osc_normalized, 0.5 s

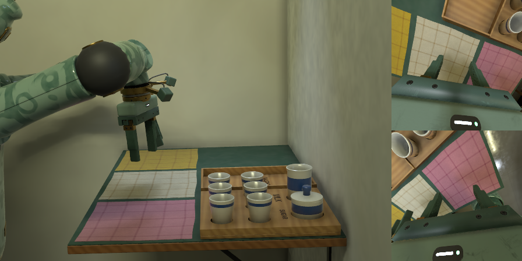R 486 -119 161, 7 -1 -100, -64 -77 -4, 74. L 567 77 141, 28 -5 -96, -21 -98 -1, 62. Base. Camera 240 -1338 467, 29 94 -21, 95 -30 -4

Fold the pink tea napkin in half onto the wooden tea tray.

[0.101, -0.047, -0.029, 0.025, -0.058, -0.536, -0.14, -0.222, 0.039, -0.050, -0.011, 0.005, -0.013, -0.12, 0.000, 0.000, 0.000]
